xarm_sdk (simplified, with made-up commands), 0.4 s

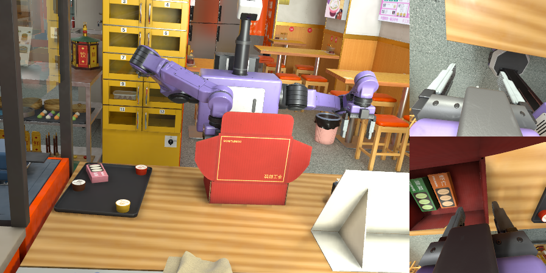R 481 -113 118, 0 1 -100, 12 -99 0, 61. L 247 460 164, 0 0 -100, 0 -100 0, 94. Base. Camera 1809 -247 650, -94 7 -32, 4 100 8
right.set_servo_cartesian([480.6, -112.5, 118.3, -179.7, -0.2, 6.9])
right.set_gripper_position(555)
left.set_servo_cartesian([246.6, 459.8, 164.1, -179.7, 0.0, 0.0])
left.set_gripper_position(847)
base.move(0.0, 0.0, 0.0)

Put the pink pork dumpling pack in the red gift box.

right.set_servo_cartesian([463.5, -228.0, 111.3, -180.1, 0.3, 11.1])
right.set_gripper_position(850)
left.set_servo_cartesian([246.6, 460.0, 164.0, -179.7, 0.0, 0.0])
